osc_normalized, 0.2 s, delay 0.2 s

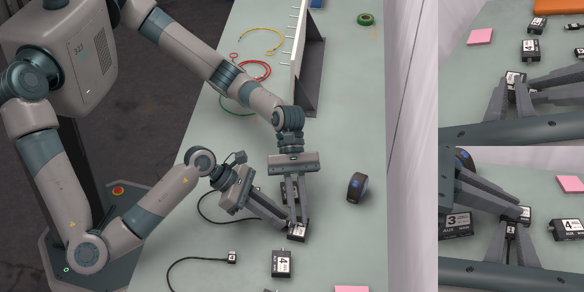R 710 -190 25, 78 4 -62, 5 -100 0, 19. L 756 -187 37, 32 -74 -59, -92 -39 -1, 14. Camera 935 -1056 1118, -29 67 -68, 94 35 -6

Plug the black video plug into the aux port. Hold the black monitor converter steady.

[-0.011, -0.003, 0.001, 0.000, 0.000, 0.000, 1.00, 0.006, -0.003, 0.001, 0.000, 0.000, 0.000, 0.77]
